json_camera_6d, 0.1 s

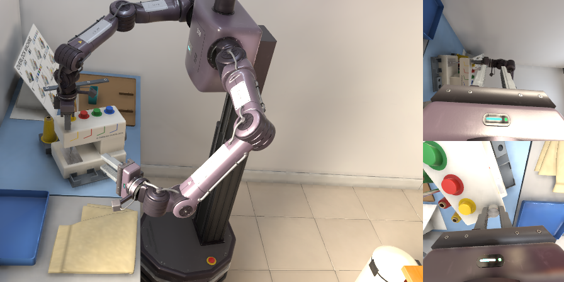R -531 -63 1643, -18 77 61, 24 64 -73, 25. L -312 64 1311, -77 -50 41, 18 -78 -60, 32. Base. Camera 1282, 18 -77 -61
{"right": {"position": [-0.531, -0.063, 1.643], "rotation": [0.952, -0.016, 0.304, 0.244, 0.641, -0.728], "gripper": 0.025}, "left": {"position": [-0.312, 0.064, 1.311], "rotation": [-0.617, 0.388, -0.684, 0.181, -0.777, -0.603], "gripper": 0.032}, "base": [0.000, 0.000, 0.000]}

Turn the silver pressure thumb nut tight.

{"right": {"position": [-0.531, -0.062, 1.642], "rotation": [0.953, -0.017, 0.304, 0.244, 0.639, -0.729], "gripper": 0.000}, "left": {"position": [-0.312, 0.064, 1.311], "rotation": [-0.617, 0.388, -0.684, 0.181, -0.777, -0.603], "gripper": 0.032}, "base": [0.000, 0.000, 0.000]}
